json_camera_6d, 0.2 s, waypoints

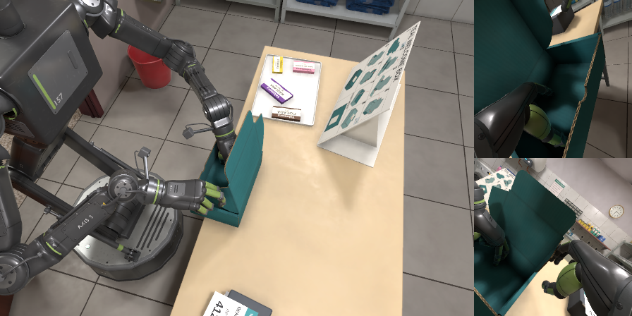R -69 116 897, 50 49 72, 87 -28 -41, 43, tips 15 18 124, 23 75 125, 6 76 125, -10 40 66, -21 39 59. L -19 51 1099, 0 56 83, -50 -72 48, 93, tips 15 7 124, 24 -100 126, 6 -103 124, -10 -41 64, -22 -40 58. Base. Camera 1759, 0 -55 -83
{"right": {"position": [-0.069, 0.116, 0.897], "rotation": [-0.003, -0.828, 0.561, 0.868, -0.280, -0.410], "gripper": 0.043, "thumb": [0.015, 0.018, 0.124], "index": [0.023, 0.075, 0.125], "middle": [0.006, 0.076, 0.125], "ring": [-0.010, 0.040, 0.066], "little": [-0.021, 0.039, 0.059]}, "left": {"position": [-0.019, 0.051, 1.099], "rotation": [-0.865, 0.417, -0.280, -0.502, -0.717, 0.483], "gripper": 0.093, "thumb": [0.015, 0.007, 0.124], "index": [0.024, -0.100, 0.126], "middle": [0.006, -0.103, 0.124], "ring": [-0.010, -0.041, 0.064], "little": [-0.022, -0.040, 0.058]}, "base": [0.000, 0.000, 0.000]}

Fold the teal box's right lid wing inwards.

{"right": {"position": [-0.068, 0.110, 0.901], "rotation": [0.004, -0.827, 0.562, 0.852, -0.291, -0.434], "gripper": 0.043, "thumb": [0.015, 0.017, 0.124], "index": [0.025, 0.075, 0.126], "middle": [0.006, 0.076, 0.125], "ring": [-0.010, 0.040, 0.066], "little": [-0.021, 0.039, 0.059]}, "left": {"position": [-0.022, 0.054, 1.111], "rotation": [-0.865, 0.413, -0.285, -0.502, -0.739, 0.450], "gripper": 0.092, "thumb": [0.015, 0.005, 0.125], "index": [0.024, -0.100, 0.126], "middle": [0.007, -0.102, 0.126], "ring": [-0.010, -0.041, 0.064], "little": [-0.021, -0.040, 0.059]}, "base": [0.000, 0.000, 0.000]}
